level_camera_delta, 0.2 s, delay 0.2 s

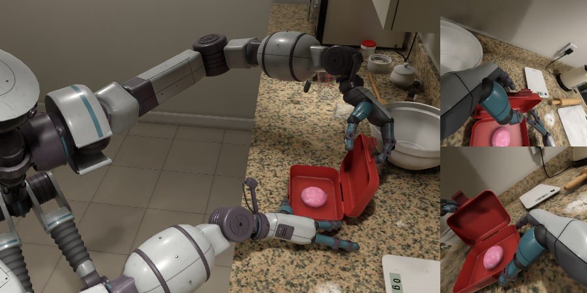R 229 828 793, 48 46 75, 83 4 -56, 119, tips 21 -15 151, 30 128 153, 7 189 126. L 365 679 877, -32 55 -77, -92 -37 13, 65, tips 21 -16 153, 30 -100 155, 6 -101 154. Camera 857, 0 61 80, 100 0 0

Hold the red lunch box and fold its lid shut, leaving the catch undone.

R499499501t500502501i500497501 L470490508499500495501t500500500i500500499m500500500
